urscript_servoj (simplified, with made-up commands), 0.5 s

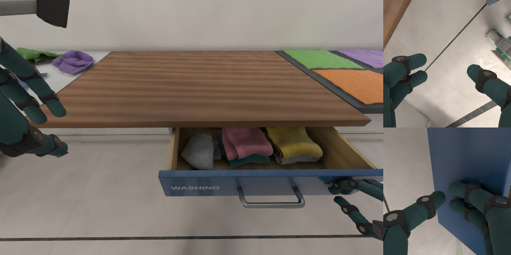R joints -26 7 8 128 20 -55 -11, 291 -330 722, 66 1 -75, 75 0 66, 3, tips 0 -11 145, 12 10 147, -12 10 146. L joints 89 65 -85 141 -105 84 -44, 311 181 915, 15 11 -98, -77 -61 -19, 48, tips 0 33 145, 12 -32 146, -12 -32 146. Torso joints 480. Base. Head 0 45. Camera 189 0 1037, 71 0 -71, 0 -100 0
right: servoj([-0.4479, 0.1141, 0.1418, 2.2352, 0.3558, -0.9646, -0.1987])
right: rq_move(248)
right: set_thumb([0.000, -0.011, 0.145])
right: set_index([0.012, 0.010, 0.147])
right: set_middle([-0.012, 0.010, 0.146])
left: servoj([1.5486, 1.1272, -1.4793, 2.4656, -1.8393, 1.4748, -0.7719])
left: rq_move(158)
left: set_thumb([0.000, 0.033, 0.145])
left: set_index([0.012, -0.032, 0.146])
left: set_middle([-0.012, -0.032, 0.146])
set_torso([0.480])
set_base([0.000, 0.000, 0.0000])
set_head([0.0009, 0.7854])

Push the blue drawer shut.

right: servoj([-0.3271, 0.1198, 0.1473, 2.1680, 0.3239, -0.9989, -0.1724])
right: rq_move(245)
right: set_index([0.012, 0.012, 0.148])
right: set_middle([-0.012, 0.011, 0.147])
left: servoj([1.5485, 1.1271, -1.4794, 2.4645, -1.8390, 1.4744, -0.7729])
set_base([0.000, 0.000, -0.0004])
